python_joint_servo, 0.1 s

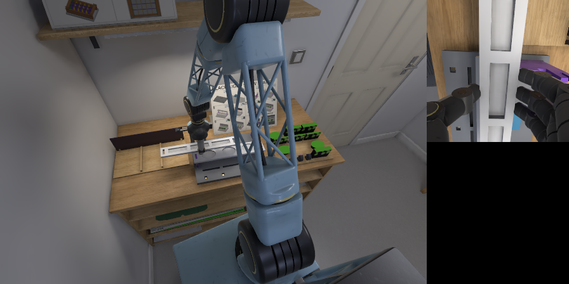R joints 6 31 7 122 -8 25 18, 610 0 1012, 3 0 -100, 98 -18 3, 50, tips 0 -37 175, 30 36 178, 0 36 178, -30 36 178. Torso joints 633. Base. Camera 11 174 1780, 59 -25 -77, -38 -92 0
arm.servo_j([0.099, 0.540, 0.118, 2.133, -0.146, 0.442, 0.315])
arm.gripper.move(0.050)
arm.move_thumb(0.000, -0.037, 0.175)
arm.move_index(0.030, 0.036, 0.178)
arm.move_middle(0.000, 0.036, 0.178)
arm.move_ring(-0.030, 0.036, 0.178)
torso.move(0.633)
base.move(0.000, 0.000, 0.000)

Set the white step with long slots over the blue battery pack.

arm.servo_j([0.213, 0.553, 0.123, 2.100, -0.149, 0.463, 0.207])
arm.gripper.move(0.035)
arm.move_thumb(0.000, -0.009, 0.166)
arm.move_index(0.030, 0.020, 0.174)
arm.move_middle(0.000, 0.020, 0.174)
arm.move_ring(-0.030, 0.020, 0.174)
